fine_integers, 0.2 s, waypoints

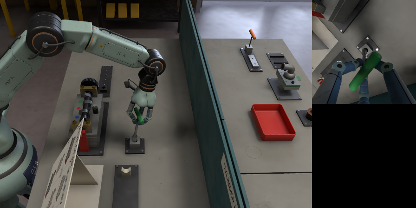R 499 50 141, -21 -15 -97, 94 26 -24, 5, tips 0 -11 147, 9 5 147, -8 5 146. Base. Camera 497 -758 977, 6 73 -68, 100 -6 3
49864,5000,14137,-18290,-24244,3751,451,0,-1108,14664,891,529,14702,-805,471,14610,0,0,0

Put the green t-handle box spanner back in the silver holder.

49867,5007,14035,-18330,-24189,3660,0,0,69,14053,-503,-455,13804,470,-223,13824,0,14,0
